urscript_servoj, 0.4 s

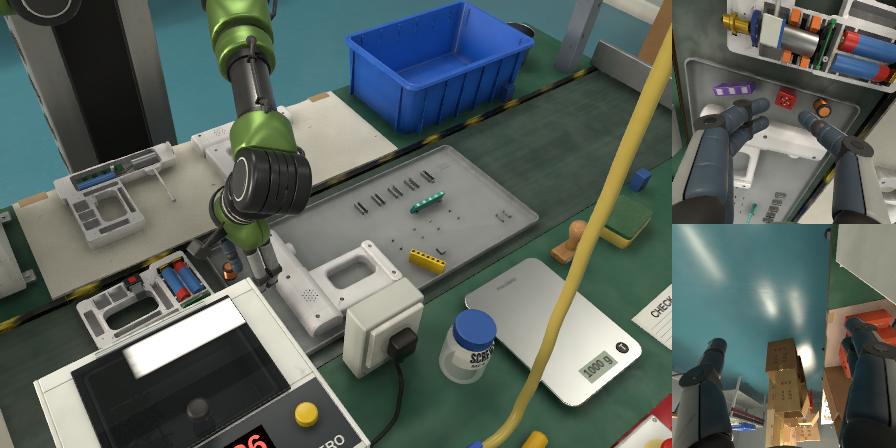R joints 92 -28 144 -42 -99 -91, -4 -462 994, -4 -30 -95, 99 -14 0, 126, tips 0 -75 146, 12 74 147, -12 74 147. L joints -21 30 49 21 -112 34, 527 8 807, 2 -1 -100, -98 -19 -2, 31, tips 0 24 145, 12 -24 147, -12 -24 147. Torso joints 700. Base. Camera 1018 -201 1469, -55 41 -72, 57 82 4
servoj([1.6127, -0.4903, 2.5069, -0.7304, -1.7298, -1.5903]) # right
rq_move(0) # right
set_thumb([0.000, -0.075, 0.146]) # right
set_index([0.012, 0.074, 0.147]) # right
set_middle([-0.012, 0.074, 0.147]) # right
servoj([-0.3704, 0.5172, 0.8631, 0.3728, -1.9507, 0.5913]) # left
rq_move(193) # left
set_thumb([0.000, 0.024, 0.145]) # left
set_index([0.012, -0.024, 0.147]) # left
set_middle([-0.012, -0.024, 0.147]) # left
set_torso([0.700])
set_base([0.000, 0.000, 0.0000])

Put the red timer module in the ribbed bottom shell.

servoj([1.6129, -0.4909, 2.5071, -0.7303, -1.7287, -1.5899]) # right
servoj([-0.3711, 0.5715, 0.6650, 0.3538, -1.8110, 0.5479]) # left
rq_move(192) # left
set_middle([-0.012, -0.023, 0.147]) # left
